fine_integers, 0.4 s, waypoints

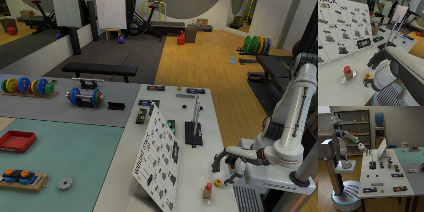R 352 294 73, 32 22 -92, 57 -82 1, 50, tips 22 31 177, 34 102 178, 9 102 178, -14 57 94, -30 56 84. Base. Camera 548 890 807, 14 -82 -56, -98 -18 3
35180,29432,7293,-28381,-8904,-5780,5004,2157,3098,17667,3369,10228,17837,860,10237,17784,-1399,5716,9389,-3037,5576,8434,0,0,0

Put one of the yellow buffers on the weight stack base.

35492,29563,2837,-28390,-8763,-5743,4989,2170,3074,17669,3360,10165,17856,857,10258,17790,-1408,5719,9409,-3002,5580,8434,0,0,0
